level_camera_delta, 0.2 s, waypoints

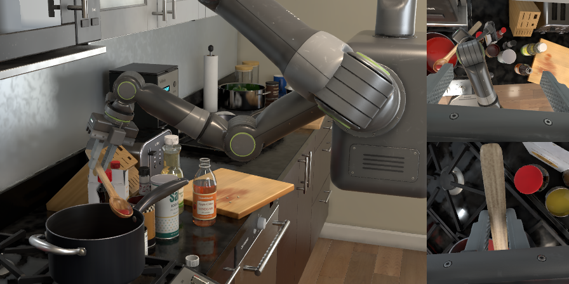R -274 465 1493, -39 92 5, 82 32 48, 20. L -141 37 1505, -30 92 27, 41 -14 90, 110. Camera 706, 0 26 96, 100 -1 0

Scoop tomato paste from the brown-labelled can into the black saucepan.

R500500500500500500480 L500500500
